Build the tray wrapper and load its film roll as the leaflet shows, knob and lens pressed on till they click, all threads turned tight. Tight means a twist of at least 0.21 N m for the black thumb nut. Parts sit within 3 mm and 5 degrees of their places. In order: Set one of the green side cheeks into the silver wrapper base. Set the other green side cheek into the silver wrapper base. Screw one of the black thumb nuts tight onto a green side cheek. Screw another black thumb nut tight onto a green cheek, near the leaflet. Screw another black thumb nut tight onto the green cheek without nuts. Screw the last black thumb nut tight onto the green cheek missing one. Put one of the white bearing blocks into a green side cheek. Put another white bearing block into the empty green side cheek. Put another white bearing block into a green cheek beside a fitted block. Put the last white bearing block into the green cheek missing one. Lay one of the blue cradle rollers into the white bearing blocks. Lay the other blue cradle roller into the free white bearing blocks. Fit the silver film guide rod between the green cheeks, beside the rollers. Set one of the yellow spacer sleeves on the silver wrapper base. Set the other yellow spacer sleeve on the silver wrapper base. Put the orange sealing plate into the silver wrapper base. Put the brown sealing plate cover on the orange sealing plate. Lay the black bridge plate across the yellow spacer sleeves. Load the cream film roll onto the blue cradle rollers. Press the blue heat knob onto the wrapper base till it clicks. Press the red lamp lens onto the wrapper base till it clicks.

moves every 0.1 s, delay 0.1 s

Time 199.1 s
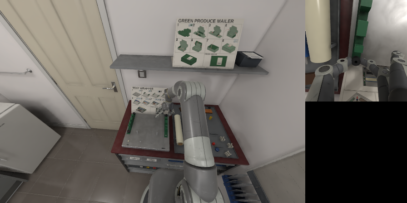C544 R536705414499600497400499501020t500476675i530607671m500520677r470597676e544573339

hold
R500500500
R500501501501500500500
R499502501501500501500
R499503501
R501503501
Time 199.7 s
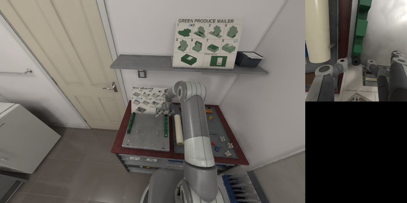C544 R536705414498600498400498501020t500476675i530607671m500520677r470597676e544573339

R501502500
R500503500
R500504500
R500503500
R500501499
